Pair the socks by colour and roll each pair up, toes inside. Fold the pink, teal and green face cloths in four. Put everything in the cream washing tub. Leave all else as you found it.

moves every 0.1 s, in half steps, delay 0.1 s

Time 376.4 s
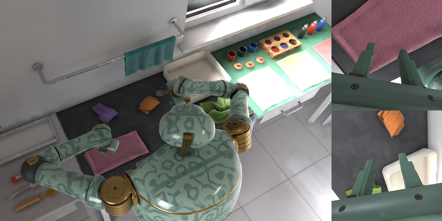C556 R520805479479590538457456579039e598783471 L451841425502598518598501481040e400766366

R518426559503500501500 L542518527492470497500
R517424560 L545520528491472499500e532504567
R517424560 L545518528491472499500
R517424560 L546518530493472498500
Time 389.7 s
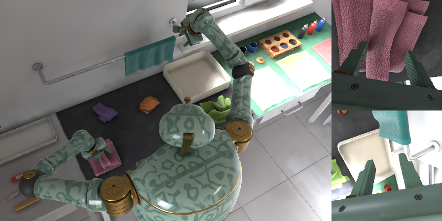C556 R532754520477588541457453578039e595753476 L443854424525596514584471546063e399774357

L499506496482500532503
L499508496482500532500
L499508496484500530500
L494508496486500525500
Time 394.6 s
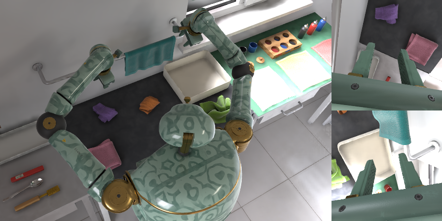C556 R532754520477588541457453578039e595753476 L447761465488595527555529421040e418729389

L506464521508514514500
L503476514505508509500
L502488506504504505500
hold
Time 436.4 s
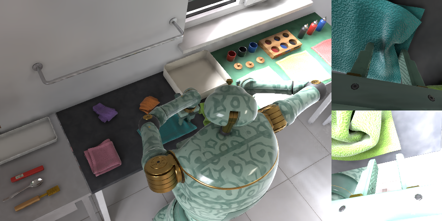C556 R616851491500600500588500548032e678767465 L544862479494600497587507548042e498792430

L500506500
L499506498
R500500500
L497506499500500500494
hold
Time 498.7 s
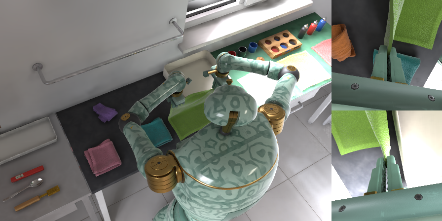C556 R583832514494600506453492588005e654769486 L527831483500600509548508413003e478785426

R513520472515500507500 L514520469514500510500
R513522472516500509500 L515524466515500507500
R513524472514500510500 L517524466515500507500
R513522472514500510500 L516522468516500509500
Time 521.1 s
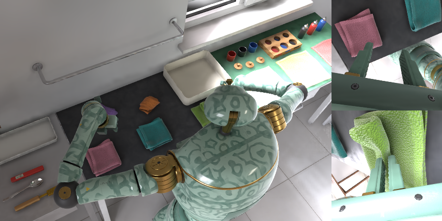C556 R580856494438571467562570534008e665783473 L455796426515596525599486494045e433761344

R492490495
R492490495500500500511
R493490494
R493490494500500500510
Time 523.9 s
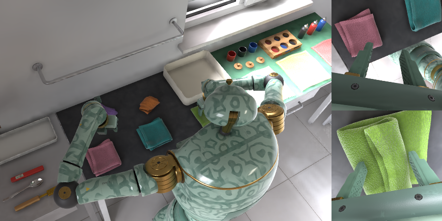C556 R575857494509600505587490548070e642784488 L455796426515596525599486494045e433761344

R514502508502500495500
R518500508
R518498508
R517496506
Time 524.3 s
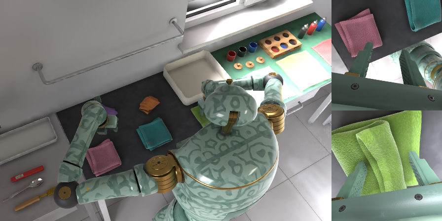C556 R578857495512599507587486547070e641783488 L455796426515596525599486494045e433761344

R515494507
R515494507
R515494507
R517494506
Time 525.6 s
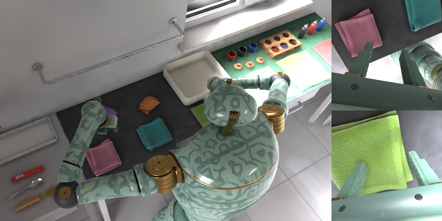C556 R584855498512599507587486547070e647781486 L455796426515596525599486494045e433761344

R472480477501500497500
R467486474
R463494471
R461498472
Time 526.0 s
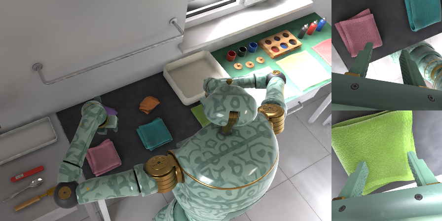C556 R578851494514599508587484547066e642781489 L455796426515596525599486494045e433761344

R462500474
R470502477
R478502481
R488500490
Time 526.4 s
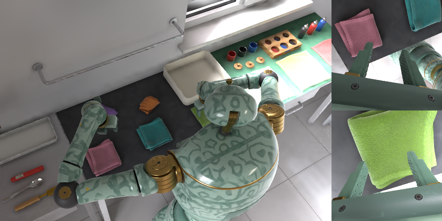C556 R571851489514599508587484547066e634782491 L455796426515596525599486494045e433761344

hold
hold
hold
R502506499
R502512499499500503500
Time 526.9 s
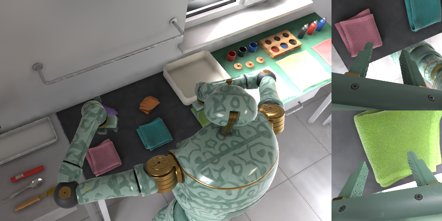C556 R569851487514599508587484547066e633783491 L455796426515596525599486494045e433761344

R500520500497500503500
R500524500498500505500
R500528500498500505500
R503528501498500505500
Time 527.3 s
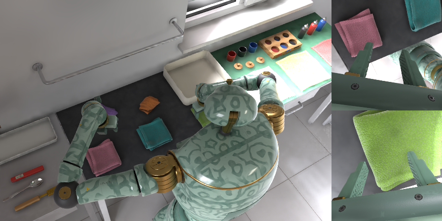C556 R569855487512599506587486548066e634785490 L455796426515596525599486494045e433761344

R501522502
R500514500499500503500
R500508500
hold
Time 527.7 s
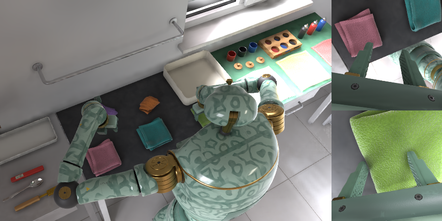C556 R569860488510599505587489548066e635787488 L455796426515596525599486494045e433761344

hold
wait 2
R500502500
R500504500
R502506499
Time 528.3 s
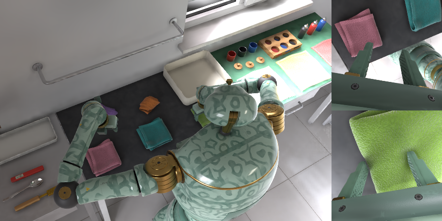C556 R569861488509599505587490548066e635788488 L455796426515596525599486494045e433761344

hold
hold
R500504500
hold
R503504501500500500494
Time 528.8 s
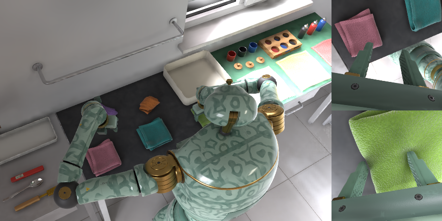C556 R569861488509599505587489548066e635788488 L455796426515596525599486494045e433761344

R505504502
R508504503501500502490
hold
R508504503500500500493
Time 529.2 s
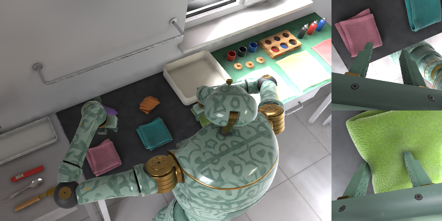C556 R570862488509599505587489548056e635788488 L455796426515596525599486494045e433761344

R508504503
R508504503498500501495
R508504503
R508504503501500502494
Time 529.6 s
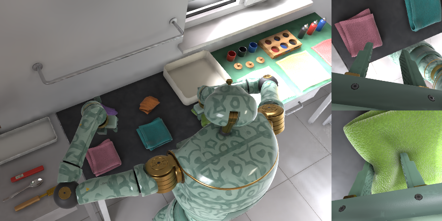C556 R571862489510599505587489548044e636788488 L455796426515596525599486494045e433761344

R508504503
R508506503498500501495
R508506503
R508504503500500500494
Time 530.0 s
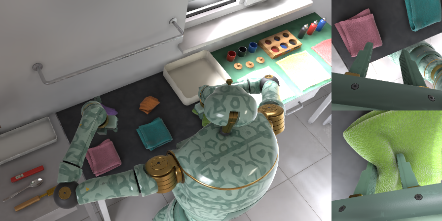C556 R572862489509599505587489548033e638787488 L455796426515596525599486494045e433761344

R508504503
R508506503500500500494
R508504503
R508504503498500501493
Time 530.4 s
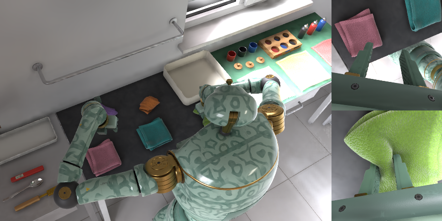C556 R573861490509599505587489548023e639787487 L455796426515596525599486494045e433761344

R510506503
R508506503500500500490
R507504502500500500490
hold
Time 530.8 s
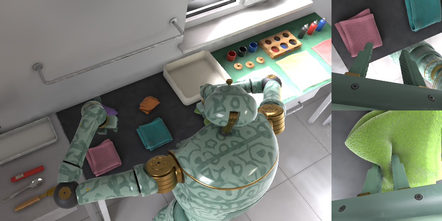C556 R574861491509599505587490548017e640786487 L455796426515596525599486494045e433761344

R504506500
R504506500500500500492
hold
hold
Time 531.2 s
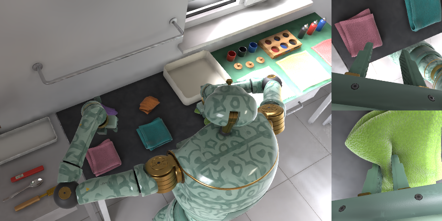C556 R575861491509600505587490548016e640786487 L455796426515596525599486494045e433761344

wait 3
R503498501
R503496501
R503490501
R503482501499500503500
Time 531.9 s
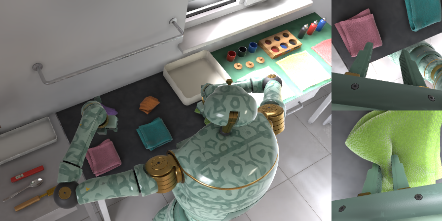C556 R575861491509600505587490548016e641786487 L455796426515596525599486494045e433761344

R503472501
R500466500499500503500
R499462503499500503500
R497458503497500503500
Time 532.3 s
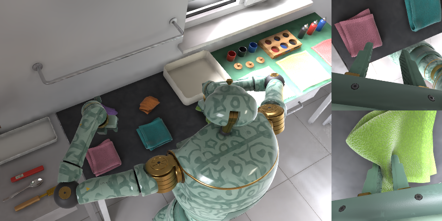C556 R575855491507600504588492548016e642783488 L455796426515596525599486494045e433761344

R496454506
R494450507499500503500
R491446510499500503500
R488440513497500503500
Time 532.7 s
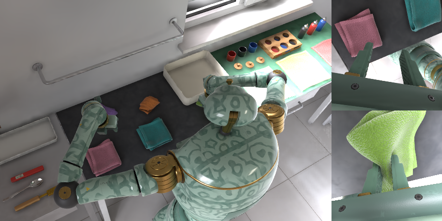C556 R574846492505600503588494548016e644779489 L455796426515596525599486494045e433761344

R485436516
R485438516499500503500
R483438517499500503500
R483440517499500503500
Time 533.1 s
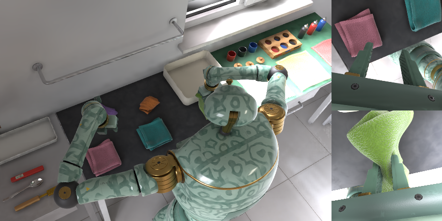C556 R571833496503600501588497548016e643772491 L455796426515596525599486494045e433761344

R478446521499500503500
R475456529499500503500
R467466538501500502500
R463476544
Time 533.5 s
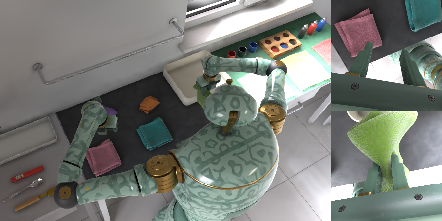C556 R567822500501600501588499547016e639767493 L455796426515596525599486494045e433761344

R460484545503500503500
R457488551
R457492549503500503500
R460496547
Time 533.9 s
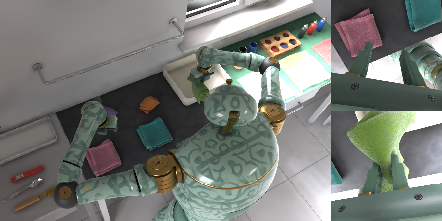C556 R559818510500600502588499547016e631766496 L455796426515596525599487494045e433761344

R465504543503500503500
R468512540
R471520537503500501500
R472522534503500501500
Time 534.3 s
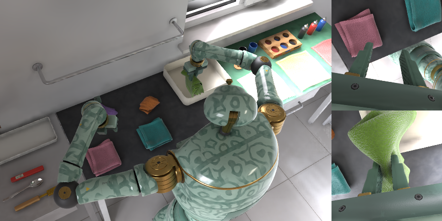C556 R551819519499600503588499547016e622767497 L455796426515596525599487494045e433761344

R477522528
R481518524
R487514518503500501500
R492510512
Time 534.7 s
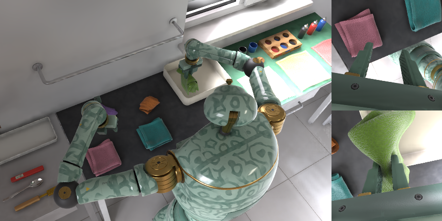C556 R546823526499600504588499547016e614769497 L455796426515596525599486494045e433761344

hold
hold
hold
hold
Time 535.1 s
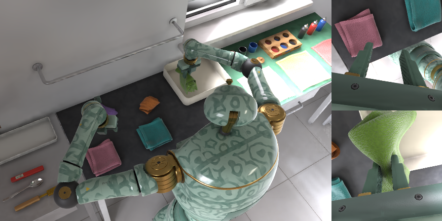C556 R545825528499600505588499547016e613770496 L455796426515596525599486494045e433761344

hold
hold
hold
hold
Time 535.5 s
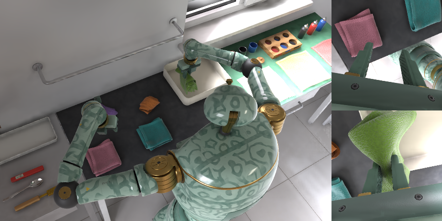C556 R545824528499600505588499547016e613770496 L455796426515596525599486494045e433761344

R500508500499498503500
R497520499
R497532497500500504500
R495540498498500505500
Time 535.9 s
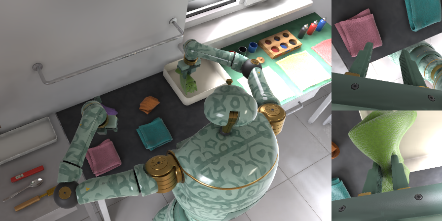C556 R545826528498600504588500548016e613771496 L455796426515596525599486494045e433761344

R497544497498500507500
R497546497498498507500
R499542498497498508500
R503534501494500511500
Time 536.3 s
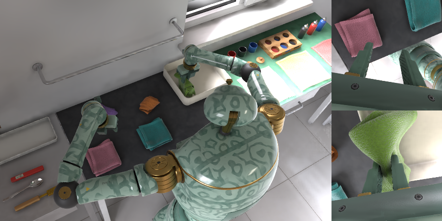C556 R544836527494600503588504548015e614777495 L455796426515596525599486494045e433761344

R506528504492500514500
R510522505492498518500
R513520506490498519500
R515518507488500520500
